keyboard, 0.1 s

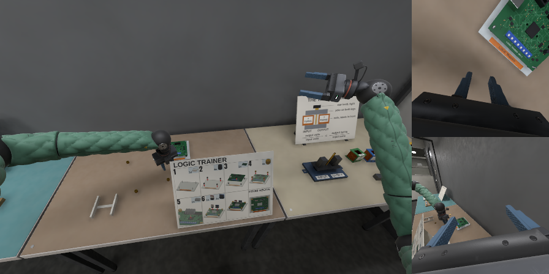R 397 289 631, -87 7 49, 47 -23 85, 110. L -200 705 546, -1 100 9, 83 -4 56, 38. Base. Camera 766, 0 67 74, 100 0 0

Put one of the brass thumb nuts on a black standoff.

L> f4 s13 k1 q2
